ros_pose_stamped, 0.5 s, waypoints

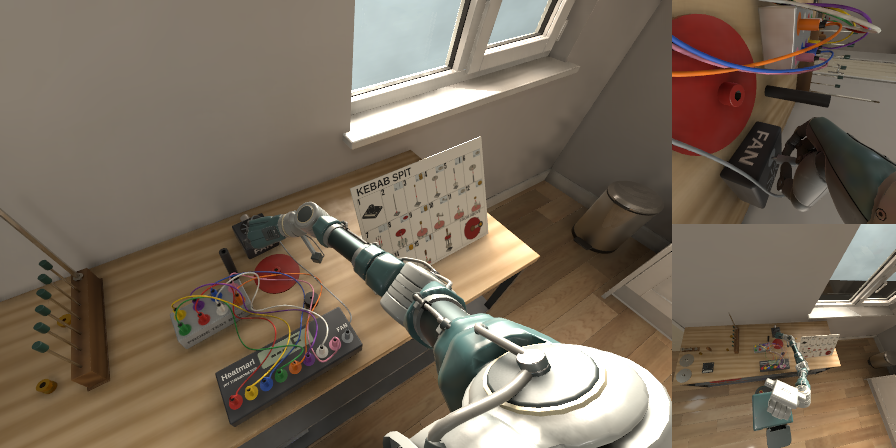R 708 -127 66, 81 6 -58, -8 100 0, 0, tips 13 37 105, 18 57 109, 7 45 63, -10 43 56, -22 42 51. Base. Camera 118 -41 741, 57 -33 -75, -51 -86 0
pose: {position: {x: 0.7082, y: -0.1272, z: 0.0660}, orientation: {x: -0.035, y: 0.889, z: 0.016, w: 0.457}}
gripper: {position: 0.0000}
thumb: {thumb_x: 0.0133, thumb_y: 0.0367, thumb_z: 0.1053}
index: {index_x: 0.0183, index_y: 0.0574, index_z: 0.1088}
middle: {middle_x: 0.0065, middle_y: 0.0452, middle_z: 0.0625}
ring: {ring_x: -0.0101, ring_y: 0.0430, ring_z: 0.0563}
little: {little_x: -0.0221, little_y: 0.0418, little_z: 0.0505}
base: {forward: 0.0000, left: 0.0000, turn_left: 0.000}

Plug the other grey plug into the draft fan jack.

pose: {position: {x: 0.7061, y: -0.1302, z: 0.0485}, orientation: {x: -0.037, y: 0.891, z: 0.014, w: 0.453}}
gripper: {position: 0.0004}
thumb: {thumb_x: 0.0211, thumb_y: 0.0608, thumb_z: 0.0882}
index: {index_x: 0.0245, index_y: 0.0315, index_z: 0.0883}
middle: {middle_x: 0.0066, middle_y: 0.0444, middle_z: 0.0633}
ring: {ring_x: -0.0102, ring_y: 0.0430, ring_z: 0.0564}
little: {little_x: -0.0217, little_y: 0.0417, little_z: 0.0505}
base: {forward: 0.0000, left: 0.0000, turn_left: -0.001}
